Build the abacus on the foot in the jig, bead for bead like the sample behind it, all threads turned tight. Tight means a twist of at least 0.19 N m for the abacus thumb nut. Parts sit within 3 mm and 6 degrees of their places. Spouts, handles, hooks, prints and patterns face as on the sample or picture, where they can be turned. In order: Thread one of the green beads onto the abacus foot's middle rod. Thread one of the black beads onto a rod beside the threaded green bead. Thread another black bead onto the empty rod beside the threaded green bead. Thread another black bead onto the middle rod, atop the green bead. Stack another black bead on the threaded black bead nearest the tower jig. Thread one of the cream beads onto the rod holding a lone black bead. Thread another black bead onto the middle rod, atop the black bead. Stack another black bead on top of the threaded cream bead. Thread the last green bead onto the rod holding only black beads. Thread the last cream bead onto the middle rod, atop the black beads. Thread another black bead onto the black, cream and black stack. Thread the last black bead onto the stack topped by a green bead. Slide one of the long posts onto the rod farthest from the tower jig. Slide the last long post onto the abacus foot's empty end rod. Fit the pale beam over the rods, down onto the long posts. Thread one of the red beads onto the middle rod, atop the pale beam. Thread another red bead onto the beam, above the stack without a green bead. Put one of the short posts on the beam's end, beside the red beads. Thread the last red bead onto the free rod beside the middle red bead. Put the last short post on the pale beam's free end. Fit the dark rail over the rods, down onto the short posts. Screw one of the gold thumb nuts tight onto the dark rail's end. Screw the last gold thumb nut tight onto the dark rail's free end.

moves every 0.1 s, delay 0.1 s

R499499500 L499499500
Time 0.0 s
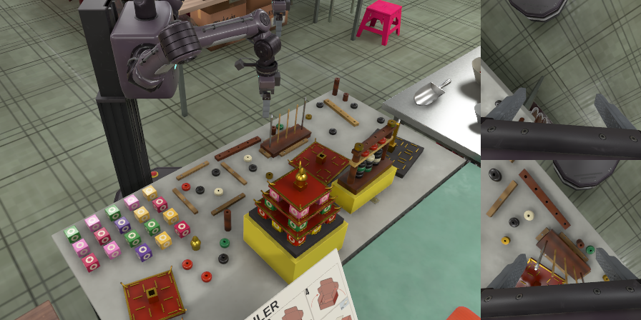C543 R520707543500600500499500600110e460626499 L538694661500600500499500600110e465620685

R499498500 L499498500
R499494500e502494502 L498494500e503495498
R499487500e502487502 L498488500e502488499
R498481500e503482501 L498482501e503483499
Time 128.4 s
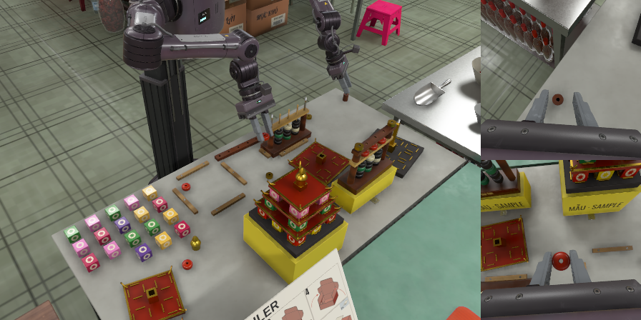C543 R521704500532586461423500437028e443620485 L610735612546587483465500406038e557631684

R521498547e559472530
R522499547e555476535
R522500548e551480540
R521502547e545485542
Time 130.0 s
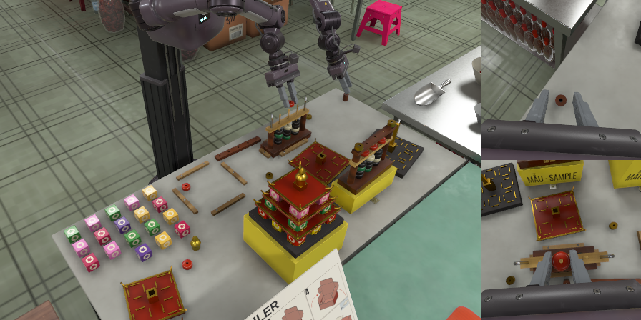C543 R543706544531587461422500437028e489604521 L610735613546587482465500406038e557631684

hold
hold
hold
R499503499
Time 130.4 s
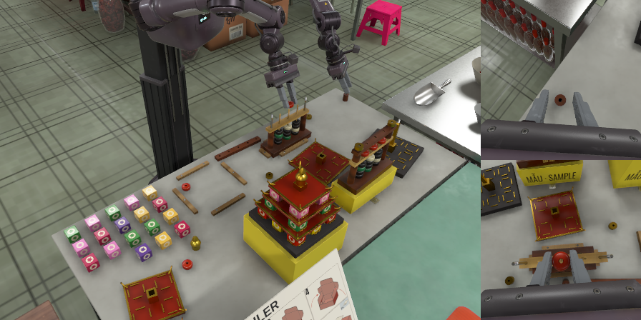C543 R543707544531587461422500437028e489604520 L610735613546587482465500406038e557631684

R499506498
R499507499
R498507499
R498508500
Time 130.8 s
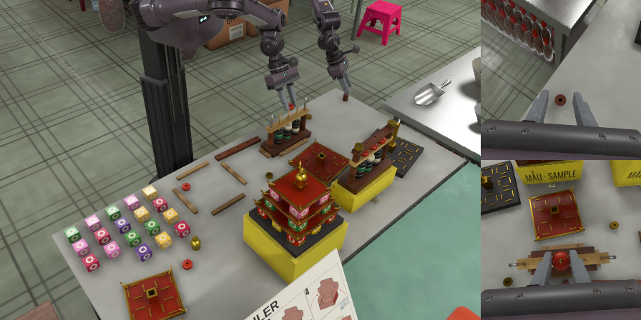C543 R543709544531587461422500437028e490605520 L610735613546587482465500406038e557631684

R498509500
R499514500
R499517500
R498515500
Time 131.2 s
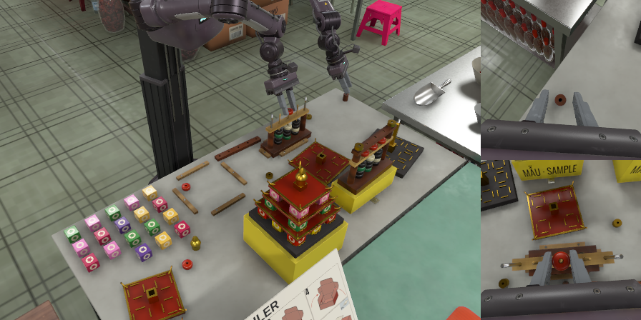C543 R543715544531587461422499437028e491608521 L610735613546587482465500406038e557631684

R498511499
R498506499
hold
hold
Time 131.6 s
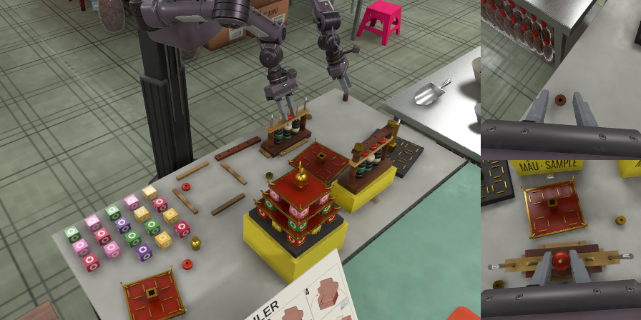C543 R543719543531587461422500437028e493612521 L610735613546587482465500406038e557631684

hold
R499499500500500500510
R499499500500500500504
hold
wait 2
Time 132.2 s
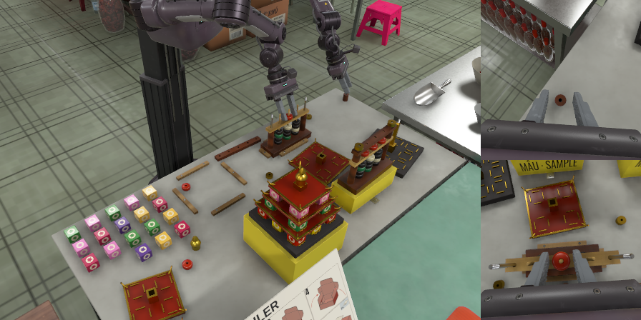C543 R543719544531587461422499437032e493612521 L610735613546587482465500406038e557631684

hold
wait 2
R499487500
R498473499
R497461498e488475495
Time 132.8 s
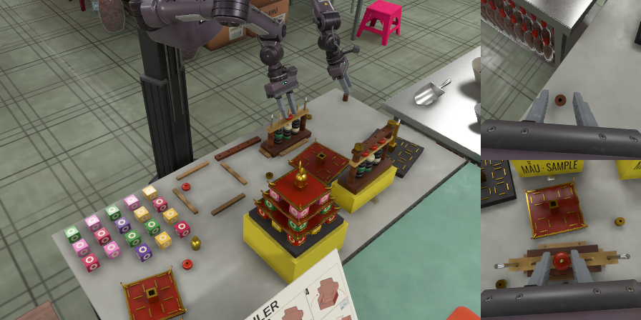C543 R543717544531587461422500437032e492611521 L610735613546587482465500406038e557631684

R495455495e483471493
R488459484500499500500e474474482
R479469471500498500500e465481470
R473480460500497500500e458488464
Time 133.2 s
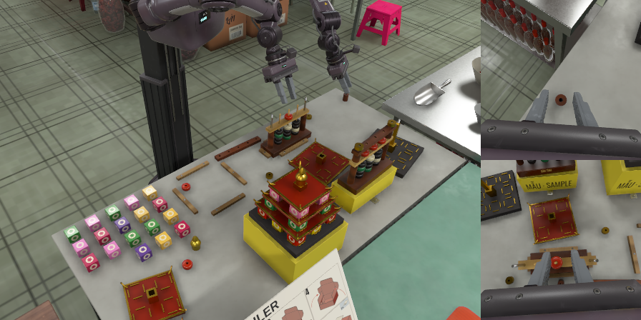C543 R540700541532587461423500436032e484599516 L610735613546587482465500406038e557631684

R471489454500496500500e452494462
R471495454500495500500e448501463
R471499454500494500500e443506466 L499499500
R472501455500494500500e439518467
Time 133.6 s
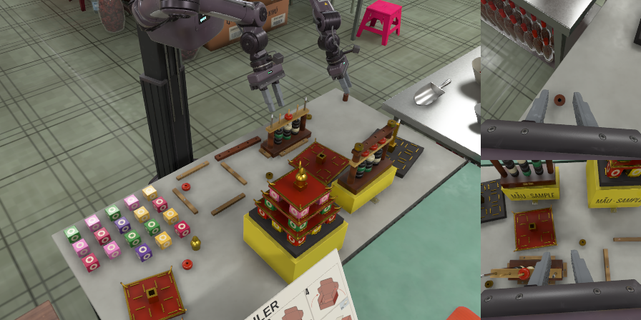C543 R527694519535587464428500431032e462596500 L610735612546587482465500406038e557631684

R472502455500495500500e434535467
R472505454500495500500e432543474
R472506452500495500500e432544485
R473507452500495500500e436544495
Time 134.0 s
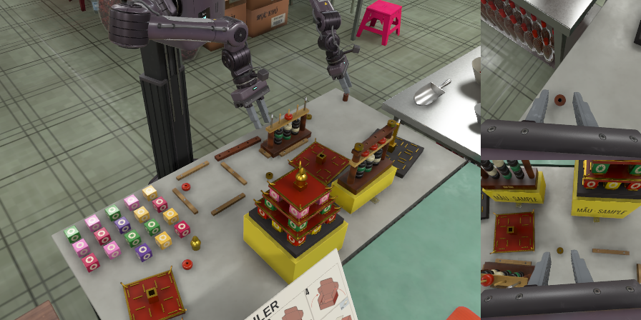C543 R516695499538587467434500425032e433609487 L610735612546587482465500406038e557631684

R473508453499495500500e440539504
R472509454499495500500e449529510
R473509455500494500500
R475509455500494500500
